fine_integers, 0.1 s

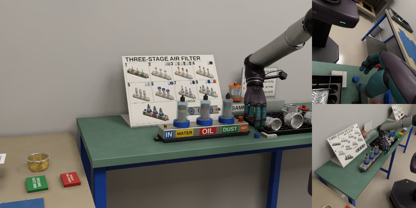R 435 100 51, 0 0 -100, -83 56 0, 29, tips 15 25 124, 24 68 125, 7 68 125, -10 41 66, -21 39 60. Base. Camera -502 948 409, 88 -41 -23, -42 -91 2
43486,9982,5131,-14779,27695,-66,2860,1521,2475,12433,2401,6828,12521,657,6842,12545,-989,4058,6585,-2107,3937,5959,0,0,0

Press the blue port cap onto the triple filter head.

43435,10004,3686,-14773,27700,-72,2625,1521,2777,12383,2300,6724,12520,657,6639,12495,-994,3990,6630,-2153,3919,5909,10,15,-1
